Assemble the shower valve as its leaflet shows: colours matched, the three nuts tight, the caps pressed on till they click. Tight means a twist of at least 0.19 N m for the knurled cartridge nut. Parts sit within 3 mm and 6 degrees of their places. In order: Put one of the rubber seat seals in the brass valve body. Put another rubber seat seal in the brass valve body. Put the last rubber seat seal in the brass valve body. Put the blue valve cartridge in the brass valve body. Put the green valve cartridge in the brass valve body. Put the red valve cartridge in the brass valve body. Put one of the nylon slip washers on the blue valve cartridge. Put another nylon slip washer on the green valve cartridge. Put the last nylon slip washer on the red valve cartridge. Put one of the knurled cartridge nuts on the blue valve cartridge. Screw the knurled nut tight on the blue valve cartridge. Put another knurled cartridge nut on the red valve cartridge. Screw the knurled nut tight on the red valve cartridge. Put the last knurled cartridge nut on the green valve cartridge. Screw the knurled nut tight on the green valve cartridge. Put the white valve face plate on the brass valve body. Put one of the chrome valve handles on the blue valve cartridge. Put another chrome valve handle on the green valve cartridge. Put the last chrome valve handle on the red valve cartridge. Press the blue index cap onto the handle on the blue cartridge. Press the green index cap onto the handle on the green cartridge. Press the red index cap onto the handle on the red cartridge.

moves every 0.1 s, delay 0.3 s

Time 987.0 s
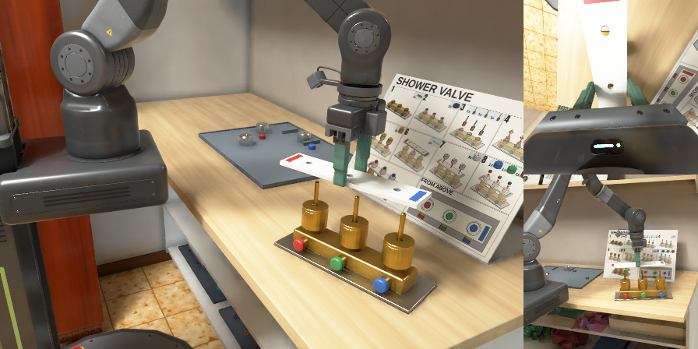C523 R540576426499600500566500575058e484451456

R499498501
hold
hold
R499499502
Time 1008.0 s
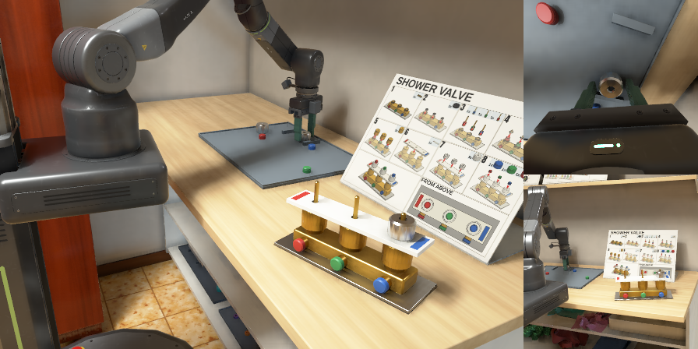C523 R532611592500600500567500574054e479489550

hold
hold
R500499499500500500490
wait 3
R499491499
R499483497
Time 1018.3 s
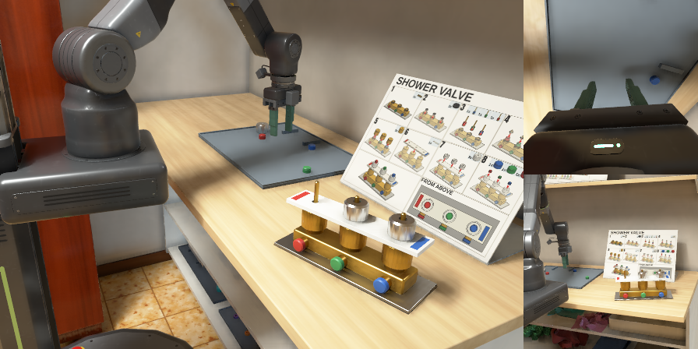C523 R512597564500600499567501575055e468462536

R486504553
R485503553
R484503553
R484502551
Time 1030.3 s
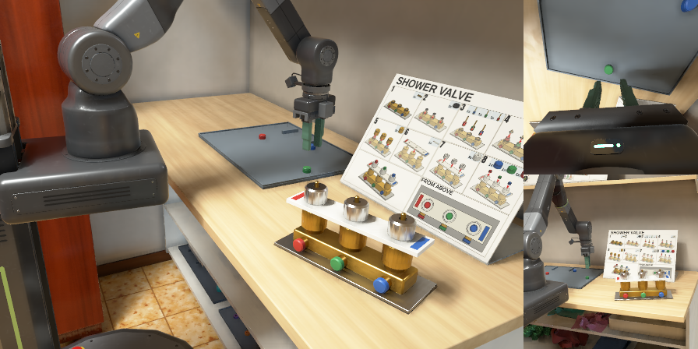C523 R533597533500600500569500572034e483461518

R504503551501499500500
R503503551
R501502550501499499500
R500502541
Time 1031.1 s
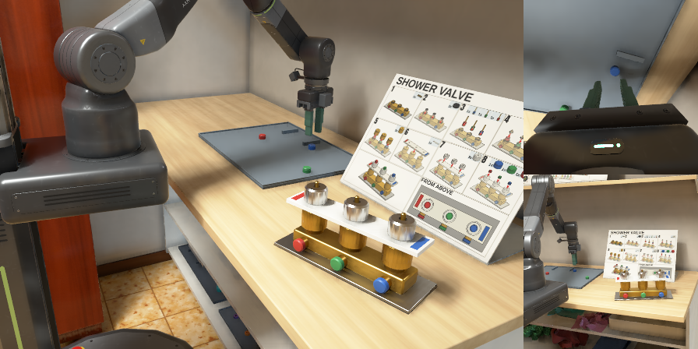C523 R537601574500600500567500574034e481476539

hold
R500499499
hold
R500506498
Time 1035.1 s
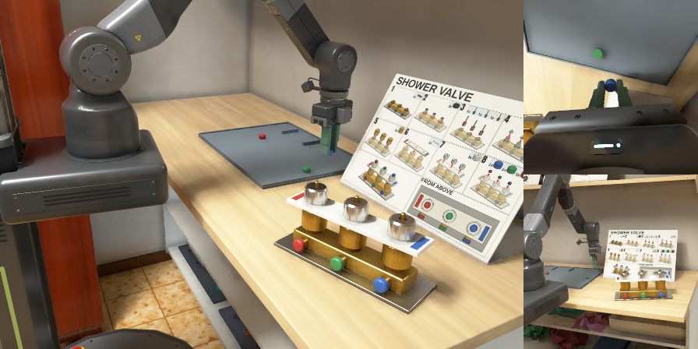C523 R543597518500600500568500573021e490463509

R507487445
R508486446
R507486446
R508486446
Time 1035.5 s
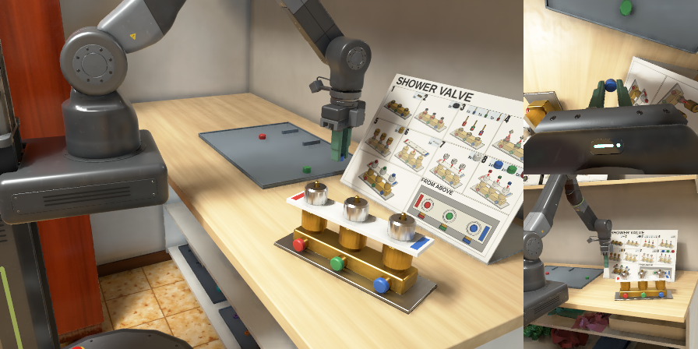C523 R546591491500600500568500573021e491458495

R508486446
R507487446
R507486447
R507485447
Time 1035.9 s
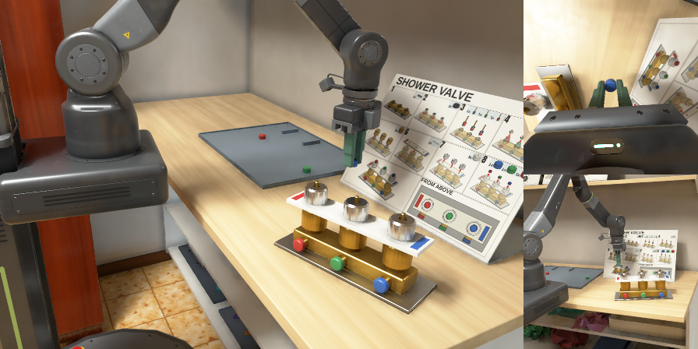C523 R549586471500600500568500573021e491456481

R507486446
R508486446
R508486447
R507485447
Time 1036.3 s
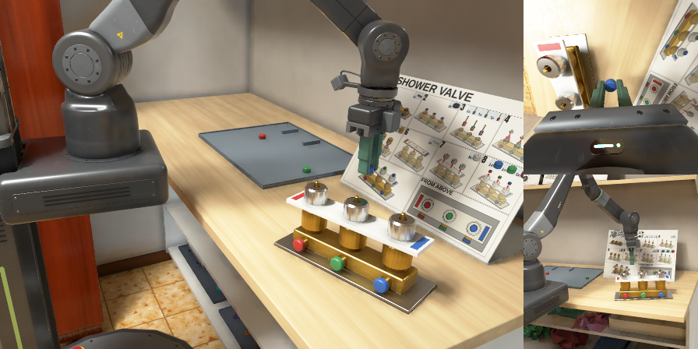C523 R552580447500600500568500573021e490455468

R507485447
R507486449
R506490457
R504493468
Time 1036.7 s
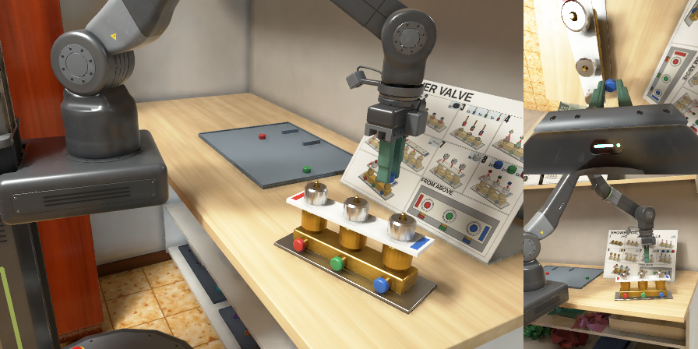C523 R555574424500600500568500573021e491457456

R501496484
R499497495
hold
R499499501
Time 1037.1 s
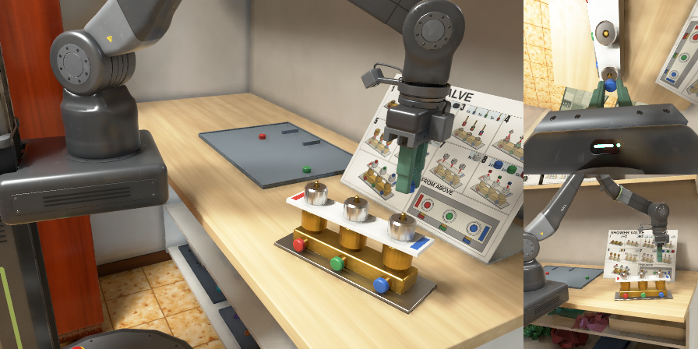C523 R557571409500600500568500573021e491460449

hold
hold
R498499502
hold
R499499502
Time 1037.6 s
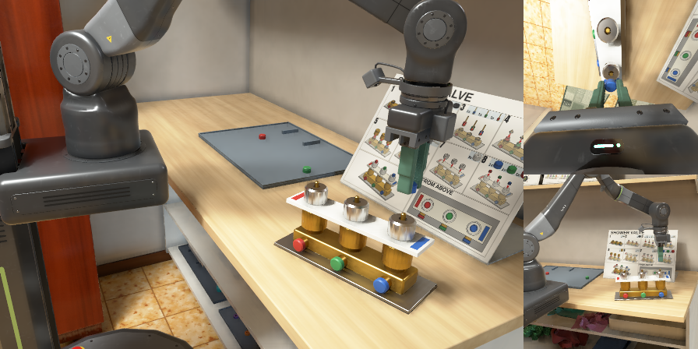C523 R557571409500600500568500573021e491460449

hold
hold
hold
R498510501
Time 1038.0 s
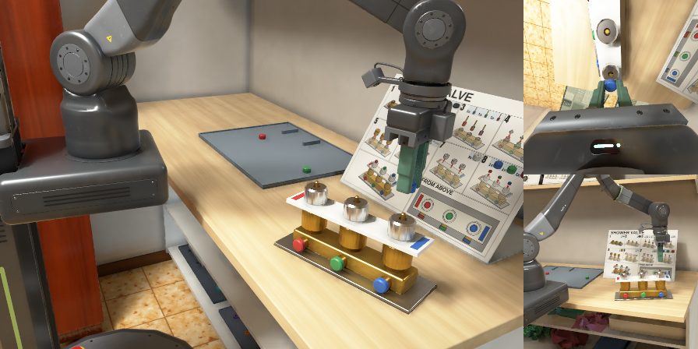C523 R557571410500600500568500573021e491459449

R497521501
R498523501
R499517500
R499512501
R498510501
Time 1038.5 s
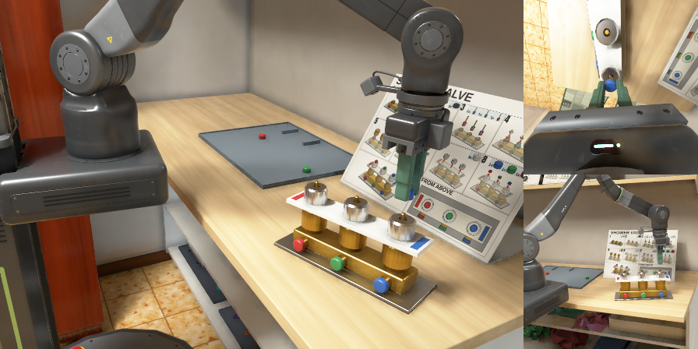C523 R556578410500600500568500573021e494462448

R499509501
R499508500
R499506501
R498506501
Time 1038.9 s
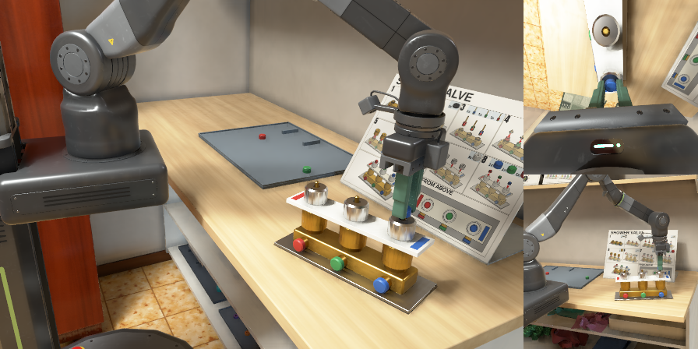C523 R557583410500600500568500573021e496465447

hold
hold
R498502501
R498498501
hold
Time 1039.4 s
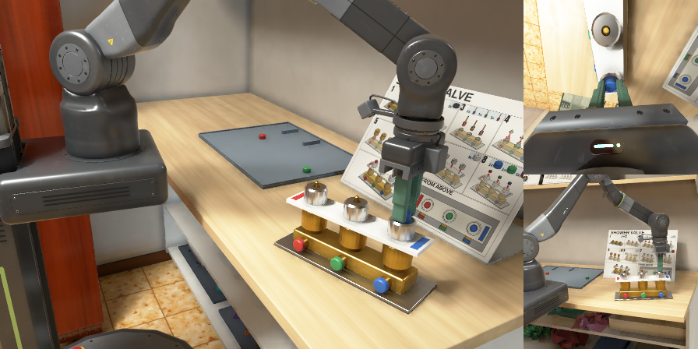C523 R557583410500600500568500573021e496465447

hold
R498498501500501500500
hold
hold
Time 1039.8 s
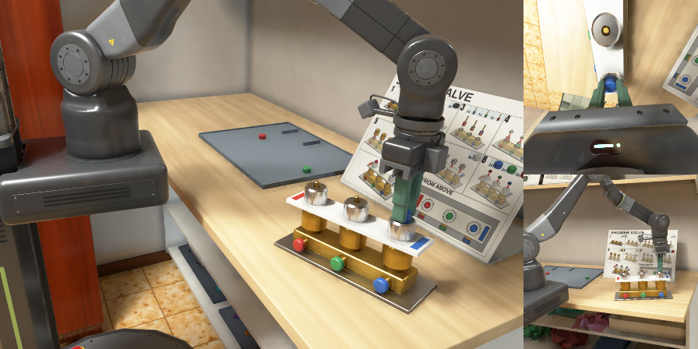C523 R557583410500600500568500573021e496465447

R498498501500500500514
R498499501
hold
hold
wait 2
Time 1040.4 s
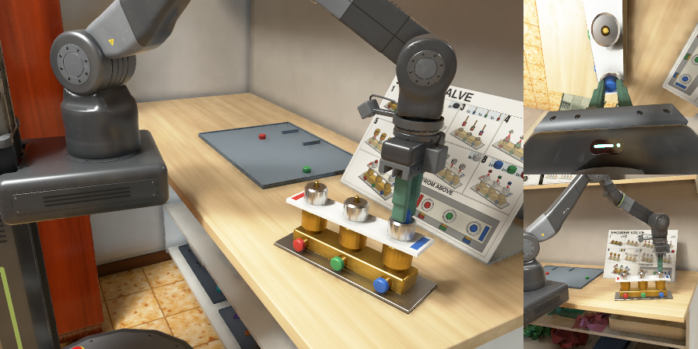C523 R556583410500600500568500573029e496464447

hold
R499491500
R499485502
R496484511
R492489523
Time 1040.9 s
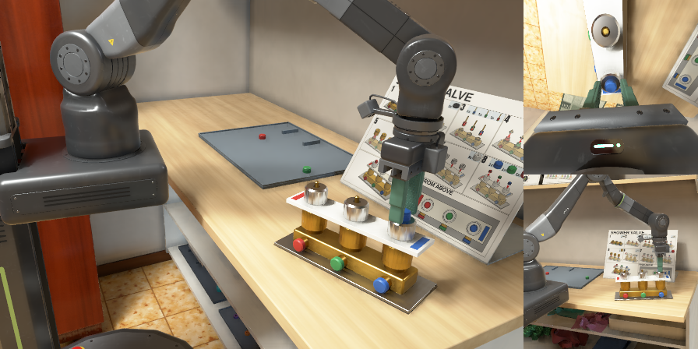C523 R556581410500600500568500573035e495464447

R489495536
R487501546
R486504550
R486506550
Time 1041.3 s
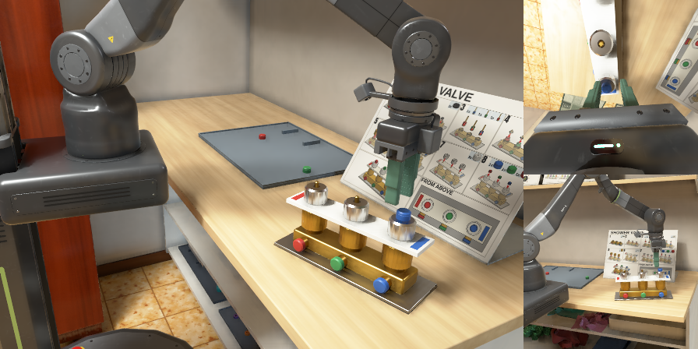C523 R554578422500600500568500573035e492459453

R486507550
R486508550
R486509549
R486510549500499500500
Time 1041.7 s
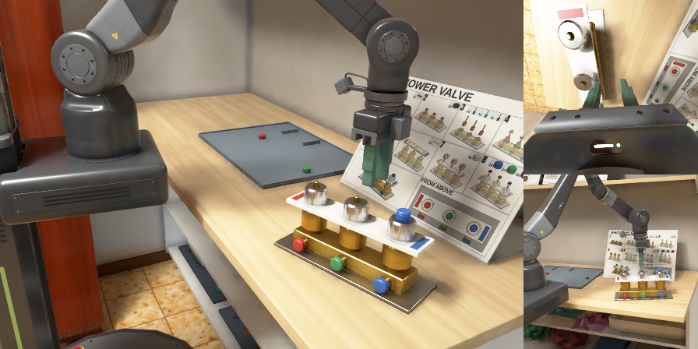C523 R549580441500600500568500573035e490455465

R486510549
R487510550
R487510549501500500500
R487511549
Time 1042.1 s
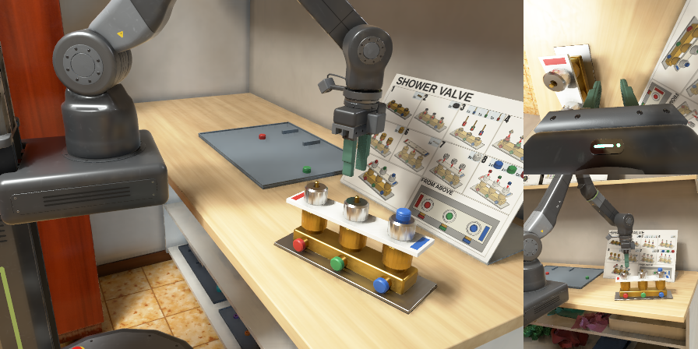C523 R544585462500600499568500573035e489453476

R486511549
R486511549
R487510549
R487511549
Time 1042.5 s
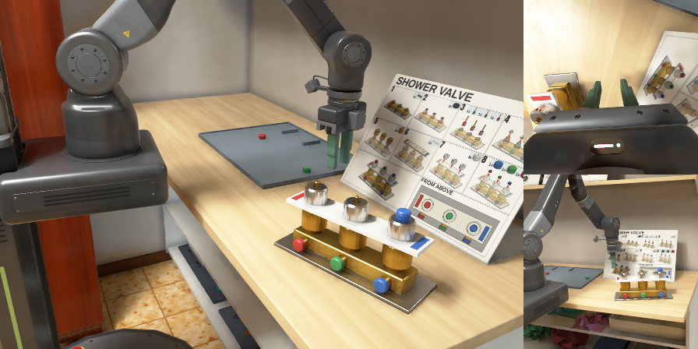C523 R539590486500600500568500573035e488454489

R487511549
R487511548
R487511548
R488511546
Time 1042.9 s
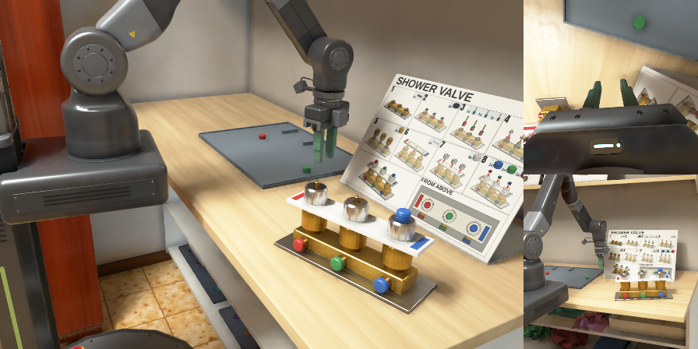C523 R535595505500600500568500573035e487457503

R490509538
R492507528
R495504514
hold
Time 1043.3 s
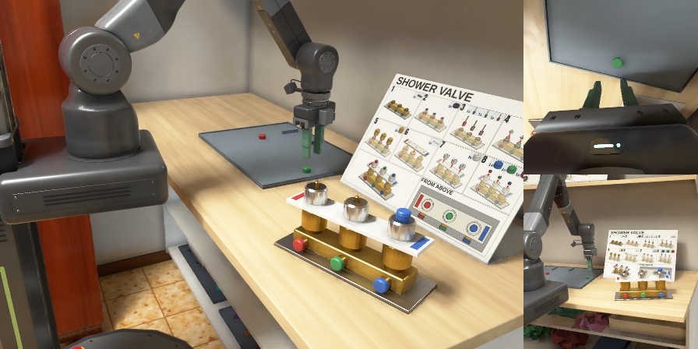C523 R530600526500600499568500573035e485461515

hold
hold
R500499499500499500500
R499506499
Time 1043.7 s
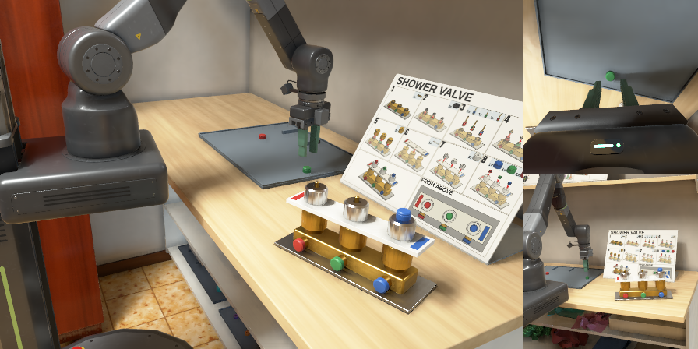C523 R530601528500600500568500573035e484462518

R499518499
R499526499
R500526499
R499518499
